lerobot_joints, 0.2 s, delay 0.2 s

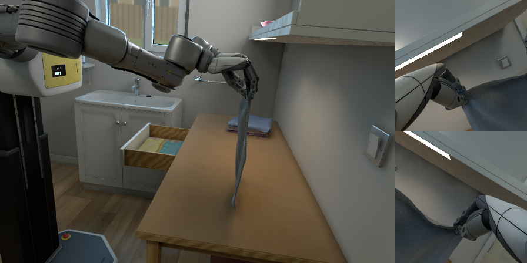R joints 83 56 -89 107 10 -57 107, 786 -114 1222, 57 14 -81, 82 1 57, 0, tips 17 42 135, 26 54 136, 9 54 136, -12 51 132. L joints 51 34 -39 105 7 -67 63, 784 107 1222, 56 -19 -80, -82 0 -57, 0, tips 17 -39 135, 25 -55 136, 8 -54 137, -11 -52 132. Torso joints 834. Base. Camera 735 -912 1363, -11 94 -33, 99 14 8
{"right_j1.pos": 83.0, "right_j2.pos": 55.9, "right_j3.pos": -89.3, "right_j4.pos": 106.9, "right_j5.pos": 9.7, "right_j6.pos": -56.9, "right_j7.pos": 107.0, "right_grip.pos": 0, "right_thumb_x.pos": 17.1, "right_thumb_y.pos": 41.9, "right_thumb_z.pos": 134.9, "right_index_x.pos": 26.4, "right_index_y.pos": 53.7, "right_index_z.pos": 135.6, "right_middle_x.pos": 9.0, "right_middle_y.pos": 54.2, "right_middle_z.pos": 136.2, "right_ring_x.pos": -11.6, "right_ring_y.pos": 50.9, "right_ring_z.pos": 131.6, "left_j1.pos": 51.3, "left_j2.pos": 34.2, "left_j3.pos": -39.4, "left_j4.pos": 105.5, "left_j5.pos": 6.9, "left_j6.pos": -67.2, "left_j7.pos": 63.5, "left_grip.pos": 0, "left_thumb_x.pos": 16.5, "left_thumb_y.pos": -38.9, "left_thumb_z.pos": 135.4, "left_index_x.pos": 25.1, "left_index_y.pos": -54.7, "left_index_z.pos": 135.9, "left_middle_x.pos": 7.7, "left_middle_y.pos": -53.5, "left_middle_z.pos": 136.5, "left_ring_x.pos": -11.3, "left_ring_y.pos": -51.8, "left_ring_z.pos": 131.7, "t1.pos": 834.2, "forward.pos": 0.0, "left.pos": 0.0, "turn_left.pos": 0.0}

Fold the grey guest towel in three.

{"right_j1.pos": 83.0, "right_j2.pos": 55.9, "right_j3.pos": -89.3, "right_j4.pos": 106.9, "right_j5.pos": 9.7, "right_j6.pos": -57.0, "right_j7.pos": 107.0, "right_grip.pos": 0, "right_thumb_x.pos": 22.1, "right_thumb_y.pos": 78.0, "right_thumb_z.pos": 116.9, "right_index_x.pos": 19.1, "right_index_y.pos": 33.1, "right_index_z.pos": 125.7, "right_middle_x.pos": 5.3, "right_middle_y.pos": 42.7, "right_middle_z.pos": 129.2, "right_ring_x.pos": -11.6, "right_ring_y.pos": 50.9, "right_ring_z.pos": 131.6, "left_j1.pos": 51.3, "left_j2.pos": 34.2, "left_j3.pos": -39.4, "left_j4.pos": 105.5, "left_j5.pos": 6.9, "left_j6.pos": -67.2, "left_j7.pos": 63.4, "left_grip.pos": 0, "left_thumb_x.pos": 21.3, "left_thumb_y.pos": -77.7, "left_thumb_z.pos": 117.4, "left_index_x.pos": 19.3, "left_index_y.pos": -34.0, "left_index_z.pos": 125.7, "left_middle_x.pos": 4.9, "left_middle_y.pos": -41.2, "left_middle_z.pos": 129.7, "left_ring_x.pos": -11.4, "left_ring_y.pos": -52.6, "left_ring_z.pos": 131.7, "t1.pos": 834.3, "forward.pos": 0.1, "left.pos": 0.1, "turn_left.pos": 0.0}
